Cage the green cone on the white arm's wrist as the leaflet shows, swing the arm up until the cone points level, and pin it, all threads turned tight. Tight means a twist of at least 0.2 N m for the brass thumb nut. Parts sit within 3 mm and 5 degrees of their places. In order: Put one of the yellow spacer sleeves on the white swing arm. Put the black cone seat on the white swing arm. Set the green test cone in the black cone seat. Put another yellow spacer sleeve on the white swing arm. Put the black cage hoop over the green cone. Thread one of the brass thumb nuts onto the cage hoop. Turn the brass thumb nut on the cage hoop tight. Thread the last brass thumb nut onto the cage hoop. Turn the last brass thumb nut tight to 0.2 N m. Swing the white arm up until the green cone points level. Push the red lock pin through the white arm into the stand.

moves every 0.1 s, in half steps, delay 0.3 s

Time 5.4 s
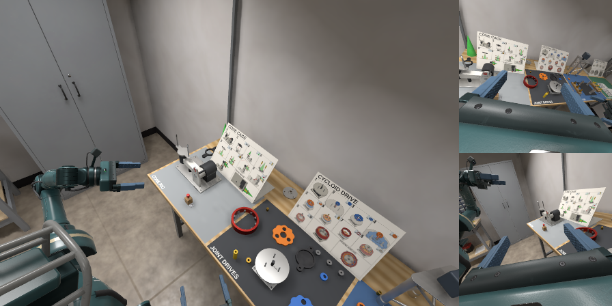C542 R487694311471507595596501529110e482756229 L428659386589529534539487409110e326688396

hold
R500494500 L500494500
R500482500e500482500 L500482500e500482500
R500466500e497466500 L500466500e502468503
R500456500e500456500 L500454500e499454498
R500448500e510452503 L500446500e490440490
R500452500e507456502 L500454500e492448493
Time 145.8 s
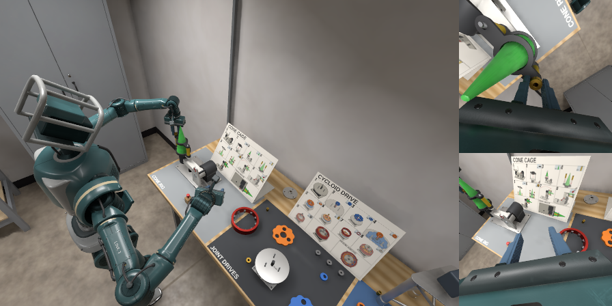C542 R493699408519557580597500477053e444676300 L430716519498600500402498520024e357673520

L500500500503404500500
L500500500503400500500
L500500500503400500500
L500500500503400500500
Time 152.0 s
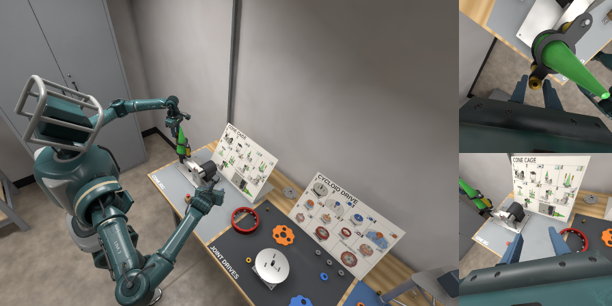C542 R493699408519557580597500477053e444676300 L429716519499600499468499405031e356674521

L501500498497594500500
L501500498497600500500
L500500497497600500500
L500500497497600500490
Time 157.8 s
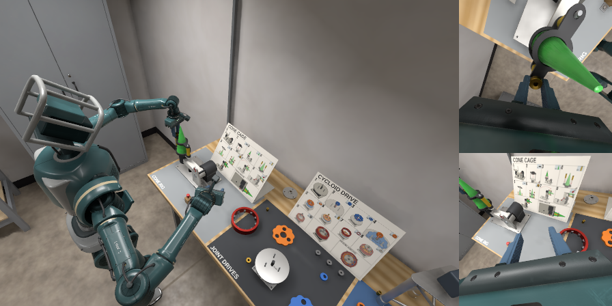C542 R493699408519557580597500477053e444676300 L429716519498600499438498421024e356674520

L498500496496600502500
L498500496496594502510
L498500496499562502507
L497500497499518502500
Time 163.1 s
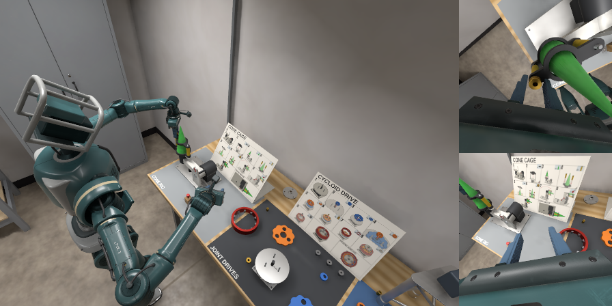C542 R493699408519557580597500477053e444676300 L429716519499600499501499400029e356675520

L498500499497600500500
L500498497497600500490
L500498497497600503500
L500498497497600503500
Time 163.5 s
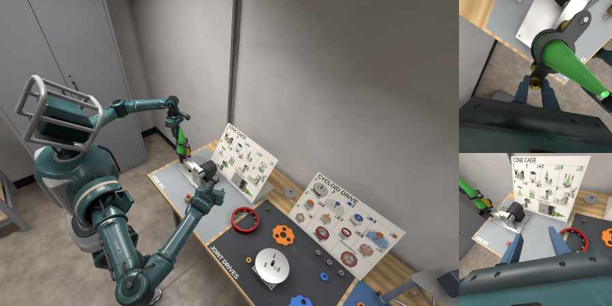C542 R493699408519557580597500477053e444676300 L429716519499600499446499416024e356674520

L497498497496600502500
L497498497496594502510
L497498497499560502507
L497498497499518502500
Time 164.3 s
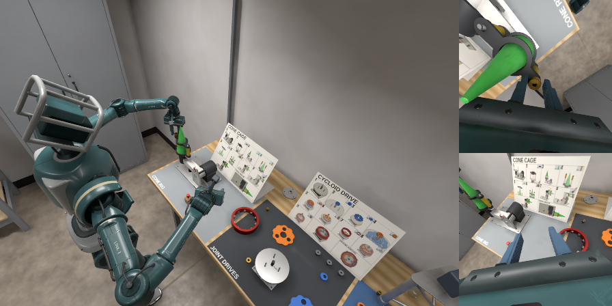C542 R493699407519557580597500477053e444676300 L429716519497600500402498521031e356673520

L500500500503398500500
L500500500501398498500
L500500500501400498500
L500500500503400500500
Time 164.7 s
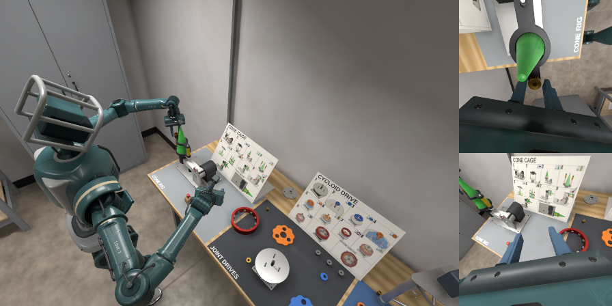C542 R493699408519557580597500477053e444676300 L429716519498600499411498455031e356674520

L502500501502398501500
L502500501502414501485
L500500500500484500500
L498500499498560499500
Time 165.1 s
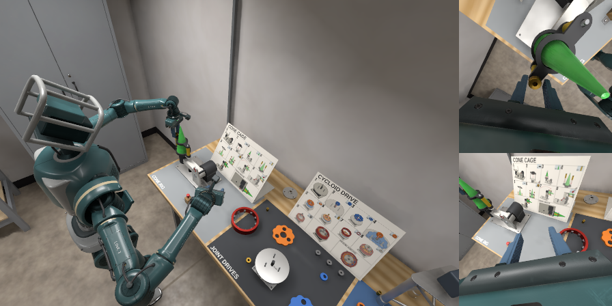C542 R493699408519557580597500477053e444676300 L429716519499600499467499406031e356674520

L498500499498594499500
L498500499497600500500
L498500499497600500500
L498500499499600502500
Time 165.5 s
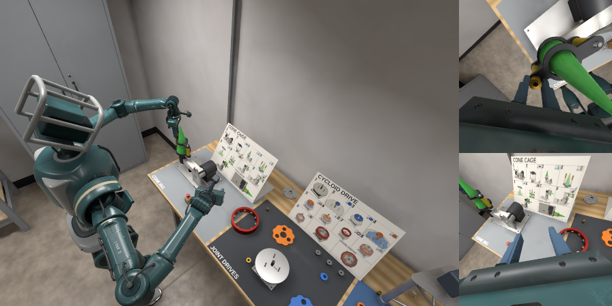C542 R493699408519557580597500477053e444676300 L430716519499600499481499402024e356675520

L498500499499600502500
L498498499496600502500
L497498497496602502500
L497498497497594503500
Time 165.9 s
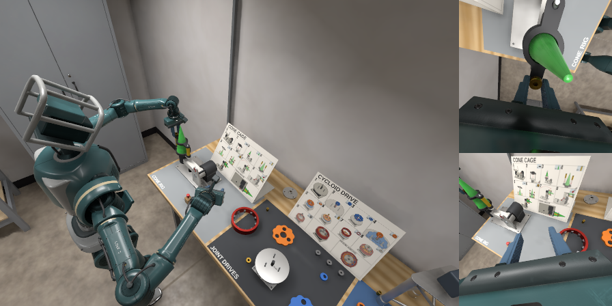C542 R493699408519557580597500477053e444676300 L430716519499600500419499441024e356674520

L497498497499558502500
hold
hold
L497498497499500502500
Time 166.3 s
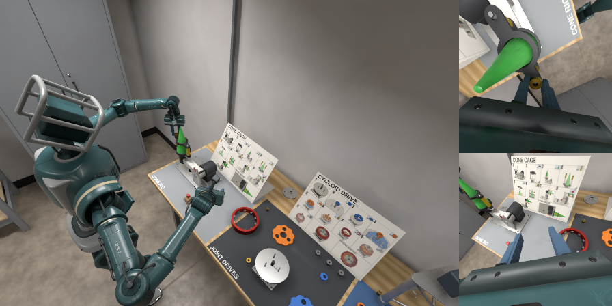C542 R494699408519557580597500477053e444676300 L430716519498600499401498511024e357673520

hold
hold
L498500499500500500500
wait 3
L500500500500500500500
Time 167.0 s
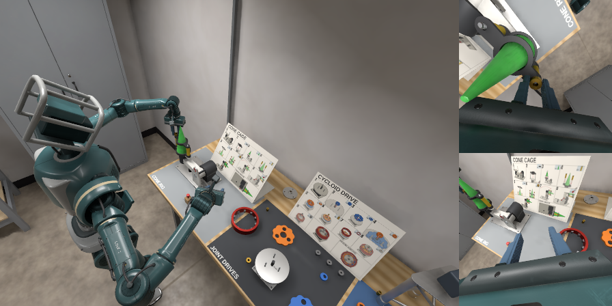C542 R493699408519557580597500477053e444676300 L430716519498600500402498521024e357673520

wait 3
L500500500500500500510
L498500499500502500507
L497498497499496502500
L498498499500460503500
L500500500502420501500
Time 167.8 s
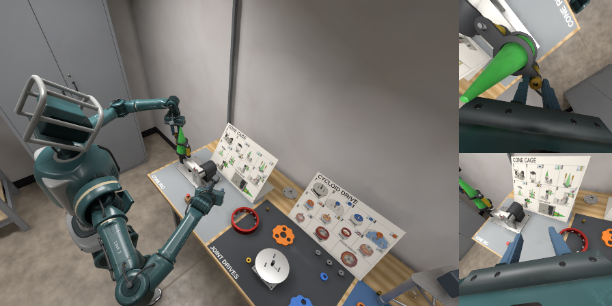C542 R493699408519557580597500477053e444676300 L430716519498600500402498522030e357673520

L500500500503402500500
L500500500503400500500
L500500500503400500500
L500500500503398500500
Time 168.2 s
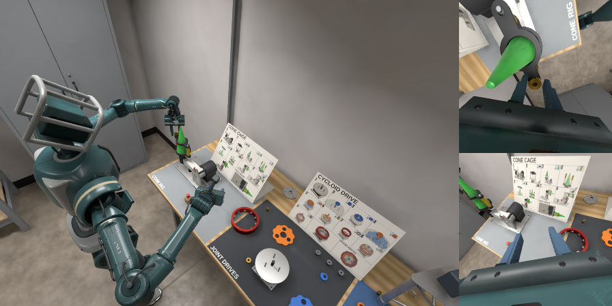C542 R493699408519557580597500477053e444676300 L429716519497600499402497482031e357673520

L500500500503398500500
L500500500502398501500
L500500500502398501500
L500500500503412500485
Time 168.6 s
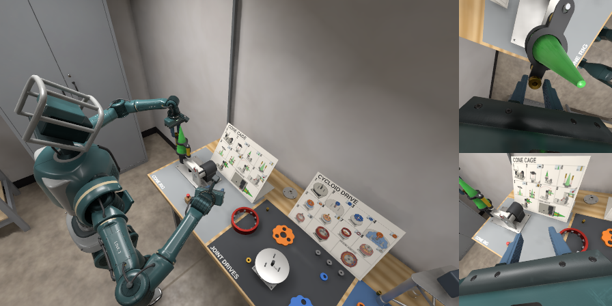C542 R493699408519557580597500477053e444676300 L429716519498600499442498419031e357674520

L500500500500484500500
L500500500498560499500
L501500498498594499500
L501500498497600500500
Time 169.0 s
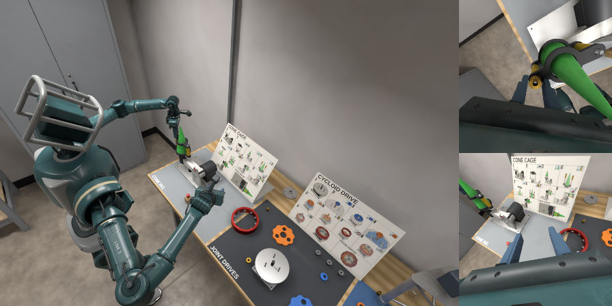C542 R493699408519557580597500477053e444676300 L429716519498600499503499400025e357675520

L500500497497600500500
L500500497497600500490
L500500497496600499500
L498500496494602500500
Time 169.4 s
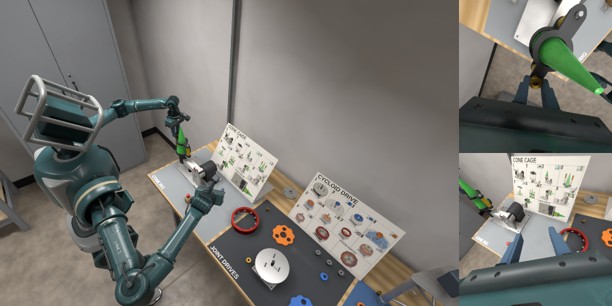C542 R493699408519557580597500477053e444676300 L429716519498600500439498421024e357674520

L498500496496600502500
L498500496496592502500
L500500500500472500500
hold
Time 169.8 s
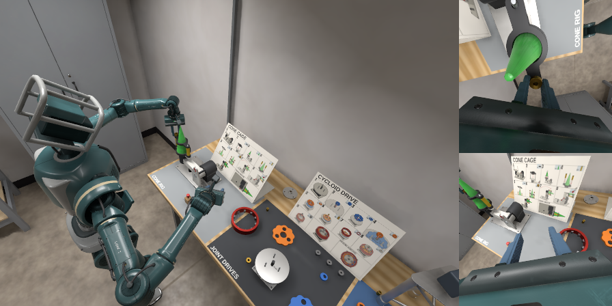C542 R494699408519557580597500477053e444676300 L430716519498600499401498484024e356674520

L499500502
hold
hold
L499500502500502500510
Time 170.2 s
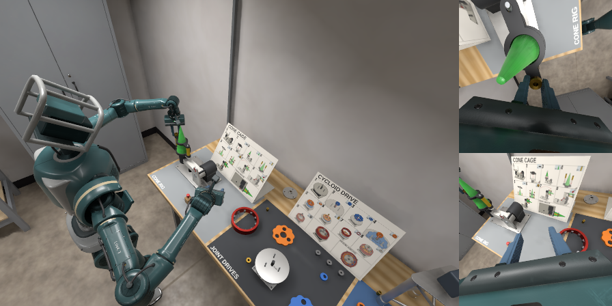C542 R493699408519557580597500477053e444676300 L430716519498600499402498481024e357674520

L499500502500500500508
L500500500502478501500
L500500500502454501500
L500500500502442501500
L500500500500444500500
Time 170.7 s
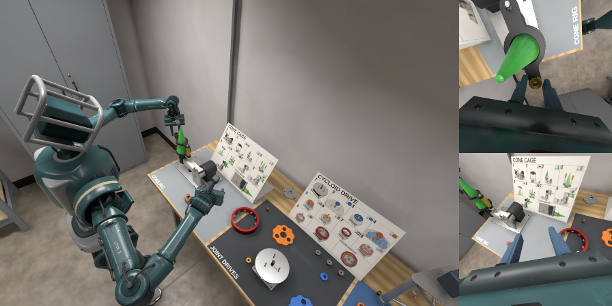C542 R493699408519557580597500477053e444676300 L430716519498600499402498482031e356674520

L500500500501464498500
L500500500
hold
hold
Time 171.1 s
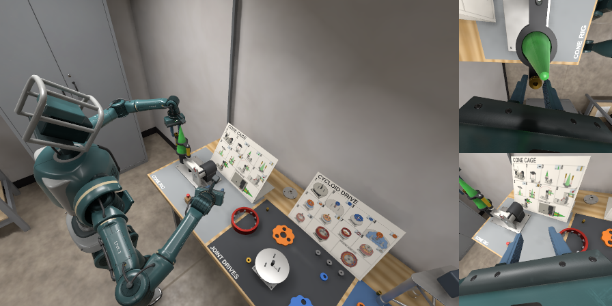C542 R493699408519557580597500477053e444676300 L429716519498600499416498446031e357674520

L500500500499504502485
L500500500499510502500
L500498500500520500500
L500500500500530500500
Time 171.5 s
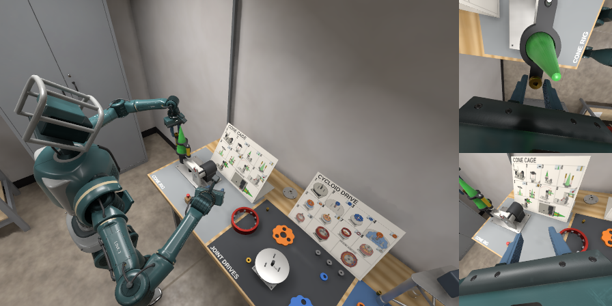C542 R493699408519557580597500477053e444676300 L429716519498600500419498441031e356674520

L500500500500536500500
L501500498500534500500
L500500500498526499500
L500500500498518499490
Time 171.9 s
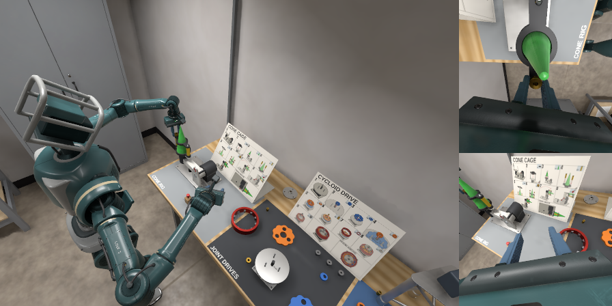C542 R493699408519557580597500477053e444676300 L429716519498600500412498453024e357674520

L500500500500512500500
L500500500500512500500
L498500499499512502500
L500500500499512502500
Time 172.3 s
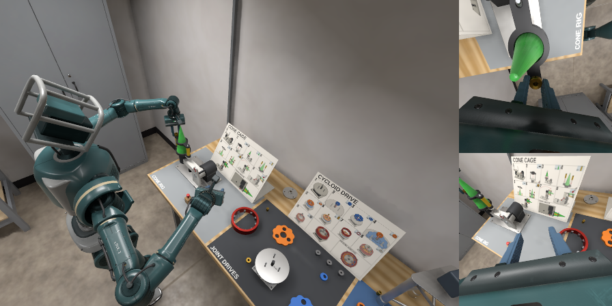C542 R493699408519557580597500477053e444676300 L430716519498600499404498471024e356674520

L500500500500522500500
L500500500500532500500
L498500499499536502500
L498500499499534502500
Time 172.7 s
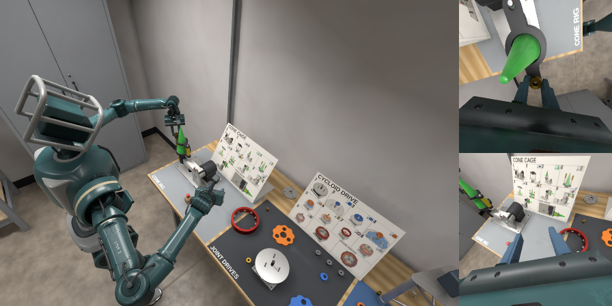C542 R493699408519557580597500477053e444676300 L430716519498600499402498480024e357674520

L500500500500486500500
hold
hold
hold
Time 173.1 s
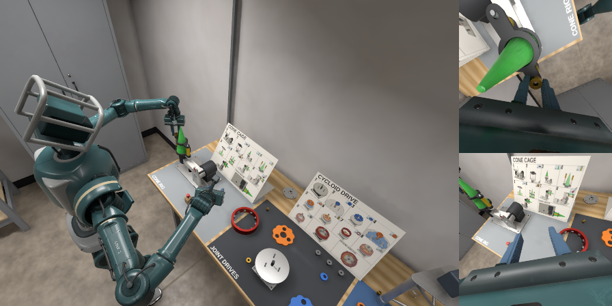C542 R494699408519557580597500477053e444676300 L430716519498600500400498503024e357673520

hold
L499498502500500500510
L499498502500500500508
hold
hold
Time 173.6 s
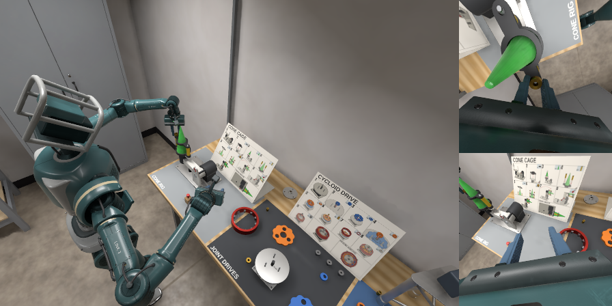C542 R493699408519557580597500477053e444676300 L430716519498600499400498492024e356674520

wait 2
R506512492494492498500 L501474498498498499500
R514524483490484494500 L497454497498494496500
R519532477488480493500 L490456497494484492500
R520536473484476491500 L481472497488476487500
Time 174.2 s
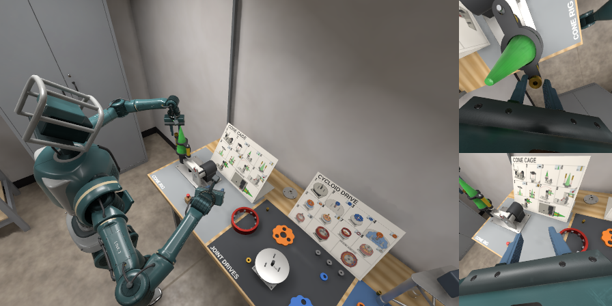C542 R493699408519557580597500477053e444676300 L430716519498600499400498492032e356673520

R522542471481474492500 L478484498484472484500
R524546468479472490500 L478492498483472483500
R528546466481470489500 L480496496483472483500
R527544468481470489500 L480496496484472484500
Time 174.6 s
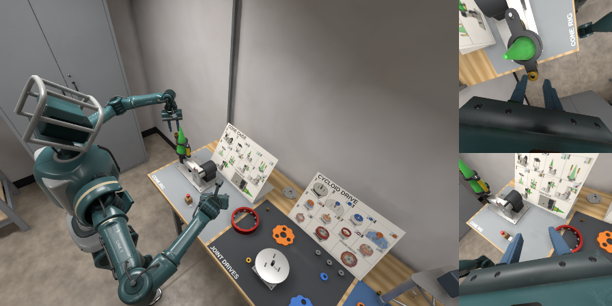C542 R497706403511564576599492491053e446675301 L427707519505600495402504481032e352671522

R525544467481472489500 L479496498484472484500
R527544465481472489500 L477494499483472483500
R527544465481472489500 L477494499483472483500
R528546466479472490500 L479494498484472484500
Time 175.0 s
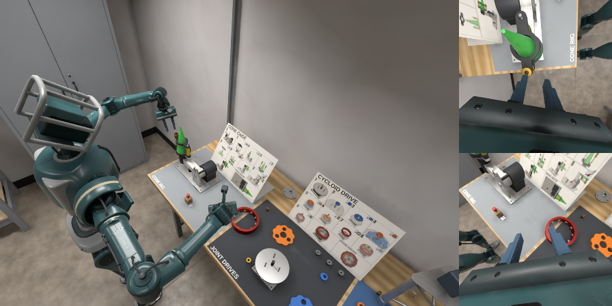C542 R503716396501574567598485515053e451674304 L423706518519597485410512459032e340675525

R528544466479472490500 L480494499484472484500
R530544465479472488500 L479494500483472483500
R528544464479472488500 L477494502484472484500
R528542464481470489497 L477494502484472484500
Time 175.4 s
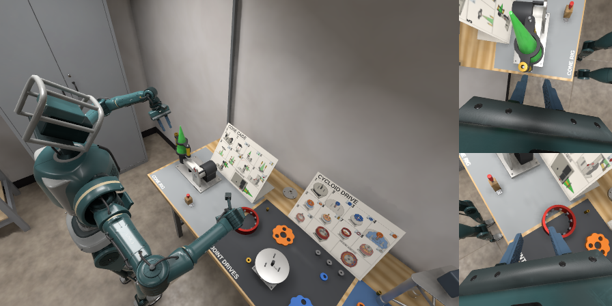C542 R509725388494583555591482538053e456674309 L418705518535591480423516439032e327678527

R530544465481470489500 L479494500484472484500
R531544466481472489500 L479494500486472483500
R530542465479472490500 L477492502484472481500
R530542465479472490500 L476492503483472483500
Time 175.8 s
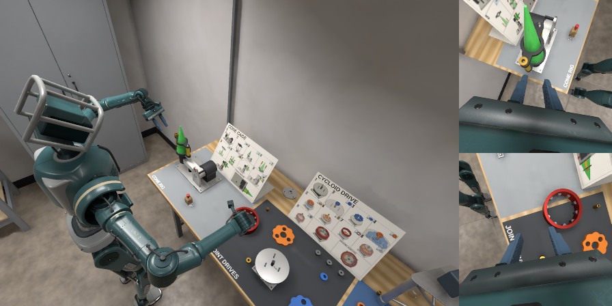C542 R515735380491591540578482560050e461674314 L413703518551583479440516422032e314681526

R530542465479472488500e519500527 L477494502484472484500
R532542465479472488500e518498525 L477494502484472484500
R532542465481472489500 L476492503484472484500
R531540466482472490500 L476494503484472484500
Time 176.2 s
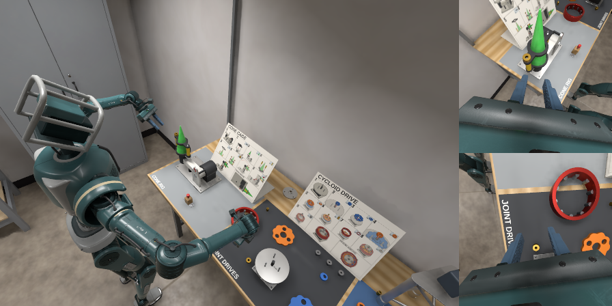C542 R522745373491597524561487578050e465675321 L408702518565573482460513409032e300681523

R524532471484476491500 L482494503488476487500
R521526476486482491500 L485496503491482489500
R514518486492488494500 L490498502494490492500
R509510492495494496500 L494498500497494495500
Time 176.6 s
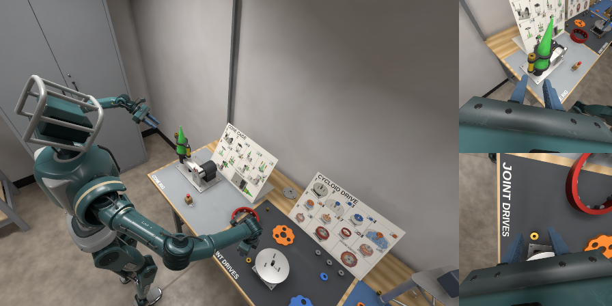C542 R528753366495599509545494589050e469675327 L404700519575565488480506402032e287678517

hold
R501502498498498499500 L499500502
hold
hold
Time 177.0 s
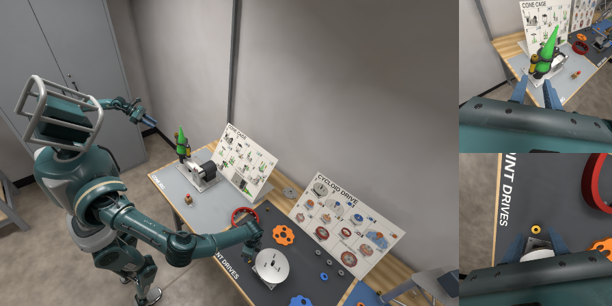C542 R532758362500600501533500594050e470676329 L401699519581558494492500400032e282676514

hold
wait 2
R507516498
R512534495500500503495
R511542496
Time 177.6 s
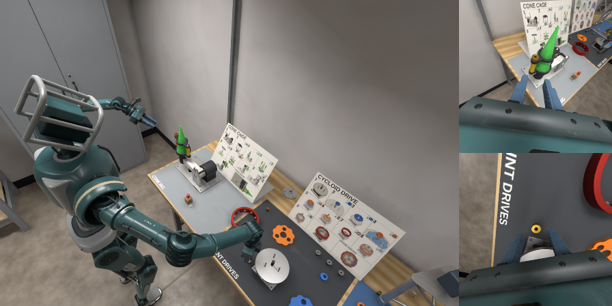C542 R533758361500600500532500595050e470676329 L401699519582558494492500400032e281675514

R507538498
R501522498
hold
R500500500
